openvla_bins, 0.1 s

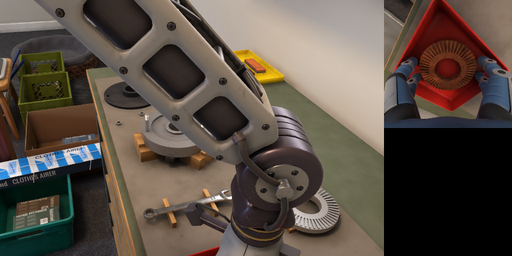R 66 235 463, -5 82 56, 48 -48 74, 118, tips 19 -67 147, 18 66 147, -18 67 147, -18 -68 147. Base. Camera 483, 4 -83 -56

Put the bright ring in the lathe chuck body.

128 125 126 128 128 128 241 128 127 128 128 129 128 128 129 128 128 128 128 128 128 128
